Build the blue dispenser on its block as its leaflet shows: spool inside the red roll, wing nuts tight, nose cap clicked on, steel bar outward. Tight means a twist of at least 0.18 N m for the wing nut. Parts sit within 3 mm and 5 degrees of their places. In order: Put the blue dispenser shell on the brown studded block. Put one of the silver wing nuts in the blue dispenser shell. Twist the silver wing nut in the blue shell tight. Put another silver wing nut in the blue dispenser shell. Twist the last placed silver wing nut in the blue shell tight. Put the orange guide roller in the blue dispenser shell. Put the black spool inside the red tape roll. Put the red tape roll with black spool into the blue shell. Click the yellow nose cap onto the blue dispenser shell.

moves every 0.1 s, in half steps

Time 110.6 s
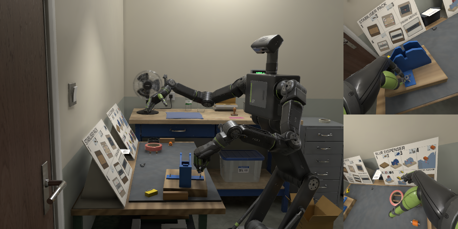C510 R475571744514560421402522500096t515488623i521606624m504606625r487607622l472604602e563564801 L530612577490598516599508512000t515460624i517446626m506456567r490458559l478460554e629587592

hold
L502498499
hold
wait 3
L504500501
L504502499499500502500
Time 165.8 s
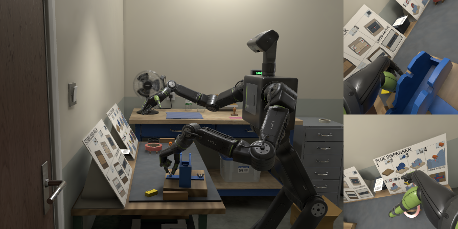C510 R467571719494560420405522524096t515488623i521606624m504606625r487607622l472604602e566564752 L497617581498600502588502452005t515467624i516439626m506456574r490460566l479461559e582582528

L504508498500514502500
L502502498500528504500
L502500496500534504500
L500498498502534502500
L500498498502534502500
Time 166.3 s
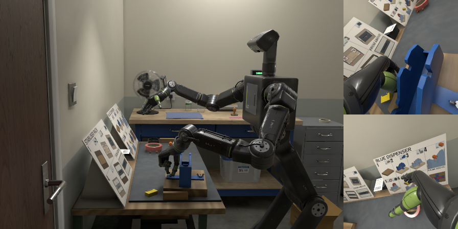C510 R468571719494560420405522524096t515488623i521606624m504606625r487607622l472604602e566564752 L497617581497600502572503431006t517469625i516439626m506456574r490460566l479461559e581580527

L500496500502536502500
L500496498502534502500
L500498498502534502500t497499499
L500498498502534502500t495498499
L500498500502534500500t493498499i500501499
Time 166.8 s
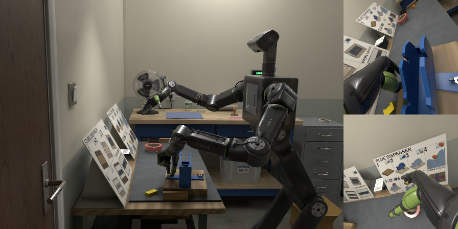C510 R468571719494560420405522524096t515488623i521606624m504606625r487607622l472604602e566564752 L497618581497600504546505411007t519469625i515438626m506456574r490460566l479461559e577579528

L500498500502534500500t492498499
L500496500504536500500
L500496500504536500500t491497499i500502499
L500496500502534502500t495496499i501504499
L502496500502534502500t496494498i501507498m500500497r500500497l500499498
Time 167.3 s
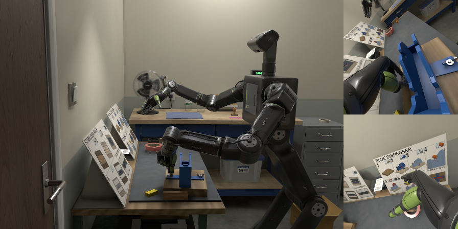C510 R468571718494560420405522524096t515488623i521606624m504606625r487607622l472604602e566564752 L496618581498600507516507402007t520468624i515437625m506456574r490460566l479461559e570577532

L502496502502536500500l501500497
L502496502502536500500m500500497r500500497
L502496502502536500500t494495499m500500497r500500497l501500498
L504496500502536500500
L504496500502534500500m500500497r500499497l500499498
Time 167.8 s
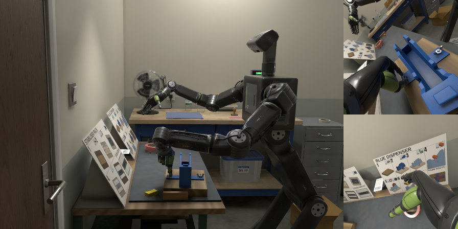C510 R467571719494560420405522524096t515488623i521606624m504606625r487607622l472604602e566564753 L496618581501600508484508402006t523468624i515438625m506456570r490460561l479461556e562574538

L504496500502522500500
Lm500500497l500499498
hold
hold
Rm500499500 L506496500
Ri498500500m500485500r500492501l500499501
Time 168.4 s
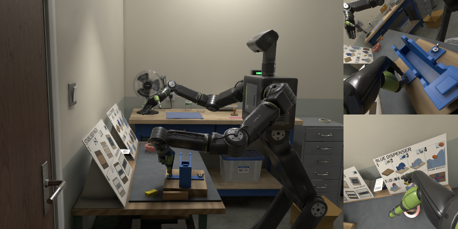C510 R467571719494560420405522524096t515488623i521606624m504606625r487607622l472604602e566564753 L496618581501600509478509403006t525468624i515438625m506456567r491459559l479459554e560573540

Ri496500500m500453485r500462496l502480507
Ri495500500m501445465r502437471l505448499
Rm502457453r502445450l507437471
Ri498500500m502481463r502472451l505457452
Rr501495472
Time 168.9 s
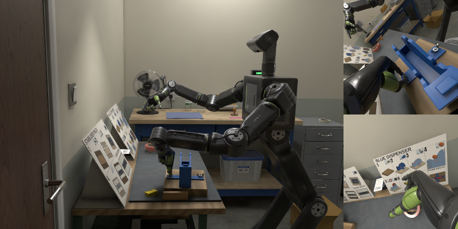C510 R467571719494560420405522524071t515488623i516604624m506544577r489540572l479537570e566564753 L496618581501600509478509403006t525468624i515438625m506456567r491459559l479459554e560573540

Rl501500484
Rr500501497l501500498
R510506502506498500500t500511501i500489501r500500498l500500497 L506496500500496498500t494496499i501505499r499499500
R522526511514494500500l500501497 L504496498498484500500t493499499i500503499m500500502r500500502l500500502
R533542519524490501500t500514501i500487501 L506496498498472500500t493501500i500500499m500499504r500502503l500500503e521504477
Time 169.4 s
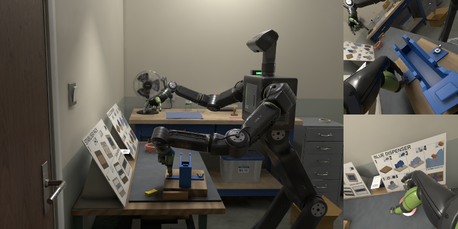C510 R470576720496566425405520522056t515498624i516595625m506543575r490540566l478539560e568564754 L496618581501600508487508401007t524468624i515438625m506456567r490459560l479459555e561574539

R541552525530488501500t500512500i500487500 L506492500498466500500t493502500i500499500m500499505r500503504l500501503
R545556525532488501500t500513500i500487500 L504474496498466498500t492501500r500501503l500500503
R545556525532486501500t500513500i500488500 L500450490498468496500t493499500m500501504r500499504l500501503
R543556525534486501500t500512500i500488500 L495444482500468492500t497495499i501504499m500501501r500498501l501501501
R541552525534486503500t500510500i499495500 L491460474502468486500t499500500i500501500m500501502r500499501l500501501
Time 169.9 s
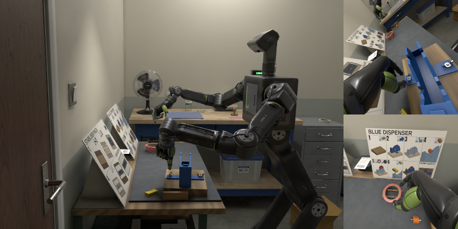C510 R482592729504585448402514516028t515516624i516576625m506543574r490540566l479539560e578563759 L496608579503600507518507402006t515468624i516438625m507456573r490460565l479461559e566573532

R541548525534486503500t500502500i500495500 L489472468503466484500r500500501l500500501
R537542527534488503500t500502500i500498500 L491476468503466484500l500500501
R535538529534488503500i500497500 L491476468504466484500
R531534529532486505500t501512498i501488498m500500498r500500498l500500498 L491476468506466484500
R529534531532486505500t500504499i500496499m500500499r500500499l500500499 L491476470505468484500
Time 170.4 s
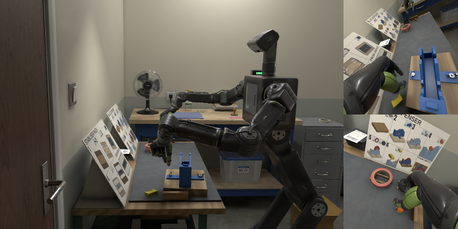C510 R491605738505597478400506506016t516524624i516568625m506543573r490540565l479539559e588558764 L493602571516598515550505413008t515470624i515437625m507456574r490460566l479461559e567570529

R529536531532486505500t499500500i500502500m500501500r500500501l501500500 L491476468505468484500
R527544531532486507500t499495501i499507501m500500501r500500501l500500501 L493476468505466484500
R529554533532486509500m500500501 L493476468505466484500
R527552527528490507500 L491476468505466484500
R519538519520494505500 L491476468505466484500
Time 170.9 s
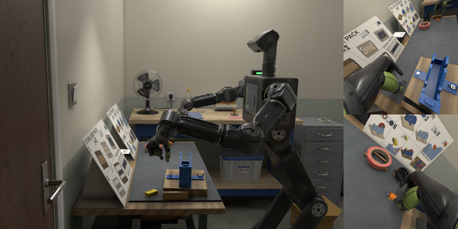C510 R498618748500600506400501495022t515521624i515573625m506543574r490540566l478539560e594552767 L490595562524594526575499434008t515470624i515437625m507456574r490460566l479461559e568566526

R510522510512496502500 L493476470504468486500
R506510504506498502500 L493476468506466486500
R504502502 L493476466508466486500
R504498500 L493474466512466488500
L493474468514466490500
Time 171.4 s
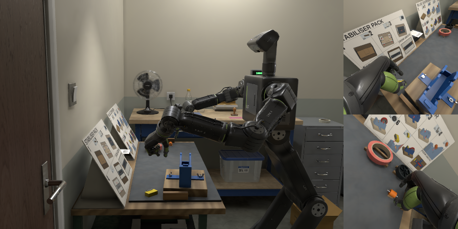C510 R499621749499599510400500494022t515521624i515573625m506543574r490540566l478539560e595552767 L488589554525587542592493461008t515470624i515437625m507456574r490460566l479461559e570563523

L495478468514466492500
L495478468514466494500e521490481
L495478468514468494500e519490483
L495476466514466492500
L495476468516466493500
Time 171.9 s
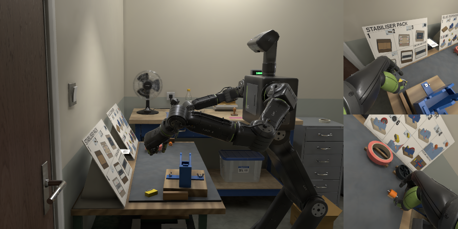C510 R499621749499599510400500494022t515521624i515573625m506543574r490540566l478539560e595552767 L485582546514579560599490491008t515470624i515437625m507456574r490460566l479461559e575561519

L495476470516466495500
L497476468514466494500
L497478468514466492500
L497478470516466493500
L497476470516466495500
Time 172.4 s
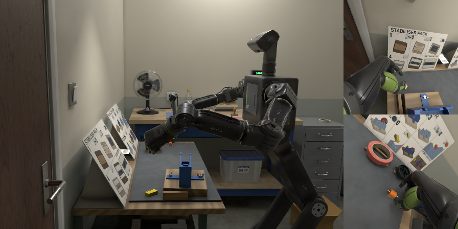C510 R499621749499599510400500494022t515521624i515573625m506543574r490540566l478539560e595552767 L483576538497568573596483520008t515470624i515437625m507456574r490460566l479461559e581560515

L495476468514466494500
L497480474514470496500
L499484482510478500500
L500490490506488500500
L502494494502494500500
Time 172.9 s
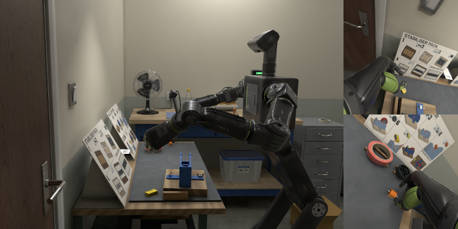C510 R499620749499599510400500494022t515521624i515573625m506543574r490540566l478539560e595553767 L481572533482561577590478538008t515470624i515437625m507456574r490460566l479461559e585559512

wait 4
L502498502
R502498502
L502498502
hold
hold
R502498500
R502500500
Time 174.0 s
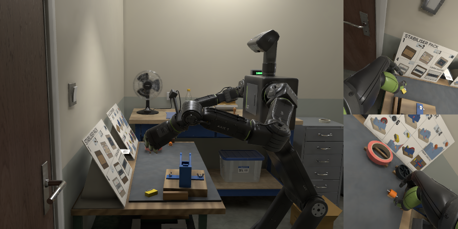C510 R499621749499599510400500494022t515521624i515573625m506543574r490540566l478539560e595553767 L481572533482561577590478538008t515470624i515437625m507456574r490460566l479461559e585559512

R500512502
R498524504502502500500
R498536504
R498540504500502498500
R500532502
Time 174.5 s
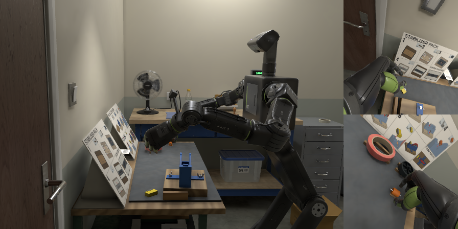C510 R498628750500599511400501495022t515521624i515573625m506543574r490540566l478539560e594559765 L481572533482561577590478538008t515470624i515437625m507456574r490460566l479461559e585559512

R502518500 L502498500
R502510500
hold
R502498500
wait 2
R502498500t500506500i500496500
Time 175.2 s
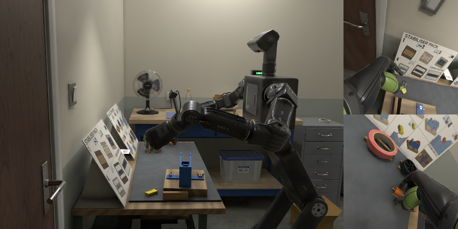C510 R498631750500599511400501495022t515521624i515573625m506543574r490540566l478539560e594561765 L481572533482561577590478538008t515470624i515437625m507456574r490460566l479461559e585559512

hold
Rt500506500i500496500
Rt500505500i500496500
Rt500504500i500496500
Rt500504500i500496500
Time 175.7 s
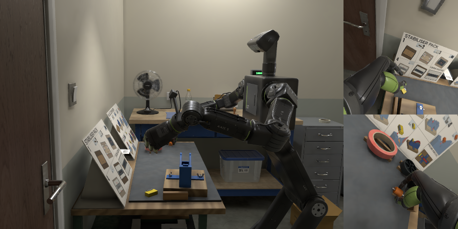C510 R498631750500599511400501495012t515529624i515568625m506543574r490540566l478539560e594561765 L481572533482561577590478538008t515470624i515437625m507456574r490460566l479461559e585559512

Rt500504500i500495500
Rt500499500i500495500
Rt500499500i500495500
Rt500504499i500498499
Rt501510498i501495498m500500498r500500499l501500499
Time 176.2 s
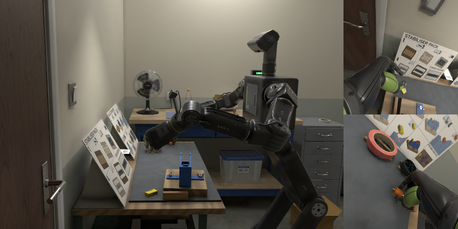C510 R498631750500599511400501495009t515529625i515563626m506543574r490540566l478539560e594561764 L481572533482561577590478538008t515470624i515437625m507456574r490460566l479461559e585559512

Rt501514496i501491497m500500497r500500497l501500497
Ri501490497
Ri501489497m500500497r500500497
Rm500500497r500500497l501501497
Rm500500497
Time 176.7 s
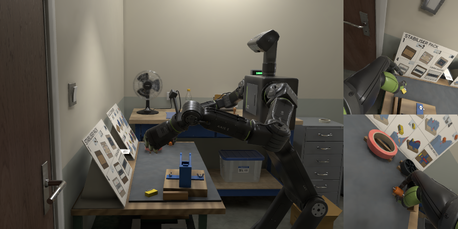C510 R498631750500599511400501495007t515532624i515564625m506544570r490540562l479539556e594561765 L481572533482561577590478538008t515470624i515437625m507456574r490460566l479461559e585559512

Rm500500497r500500497
R502494498t501511497m500500497r500501497l500500498
R504470490500498502500
R505448474500494504500m500500497r500501497l500500498
R508450440500486504500
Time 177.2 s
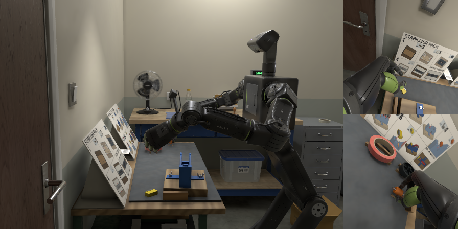C510 R498626748498599511400499493007t515532624i515563625m507544566r490541558l479540553e594558766 L481572534482561577590478538008t515470624i515437625m507456574r490460566l479461559e585559512

R511466410500478506500
R513474398498474506500m500501498r500501499l500501499
R513472394496474508500
R513470394496474508500
R513472398496476506500r499501499l500501499
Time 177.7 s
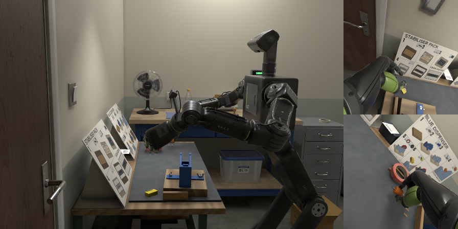C510 R501618721490599508405493471007t515532624i515563625m507545563r490542556l478541551e593561765 L481572533482561577590478538008t515470624i515437625m507456574r490460566l479461559e585559512

R513472398496476506500
R513472396496474508500
R511472398496474508500
R511470398496474506500
R513470398496474506500
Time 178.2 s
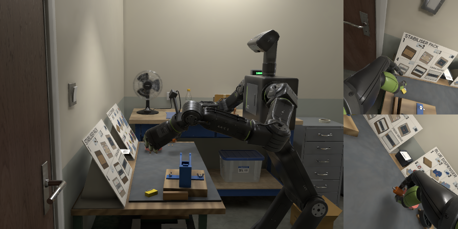C510 R503610692483598501415486449007t515532624i515563625m507545563r490542556l478542551e586572758 L481572533482561577590478538008t515470624i515437625m507456574r490460566l479461559e585559512

R513472398496476508500
R511472398496476508500
R511470400496474506500
R511470400496474506500
R511472398494474506500
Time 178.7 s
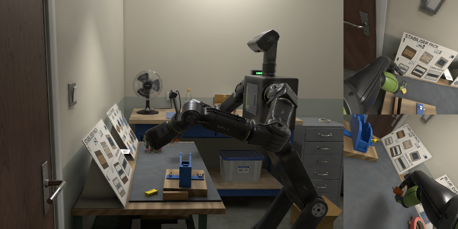C510 R505602663477597493431479431007t515532624i515563625m507545563r490542556l478542551e573582745 L481572533482561577590478538008t515470624i515437625m507456574r490460566l479461559e585559512

R511472400494476504500
R511470400492476504500
R511470400492474504500
R511470400492474504500
R511470400492476504500
